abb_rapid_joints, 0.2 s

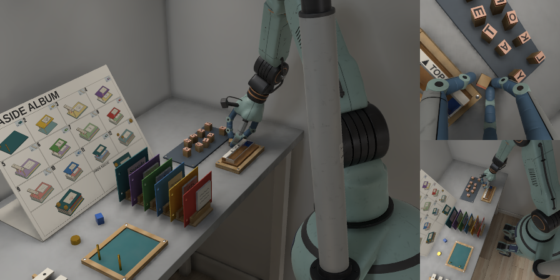R joints 39 30 117 64 30 -32, 399 -234 17, 36 17 -92, 43 -90 0, 23, tips 0 -37 146, 10 6 146, -9 5 146. Torso joints 242. Base. Camera -342 894 779, 52 -70 -49, -81 -58 -2
MoveAbsJ [39.2,29.5,117.4,63.8,30.4,-31.6], vmax, fine, tool0;
g_MoveTo 23.4;
Set_thumb [0.0,-36.9,145.6];
Set_index [10.3,5.5,146.4];
Set_middle [-9.0,5.3,146.2];
Set_torso [241.7];
Set_base [0.0,0.0,0.0];

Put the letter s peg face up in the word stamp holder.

MoveAbsJ [39.2,29.7,117.3,63.9,30.4,-31.8], vmax, fine, tool0;
g_MoveTo 23.0;
Set_thumb [0.0,-34.8,145.9];
Set_index [9.4,5.0,146.4];
Set_middle [-9.5,5.8,146.7];
Set_base [-0.2,0.0,0.0];
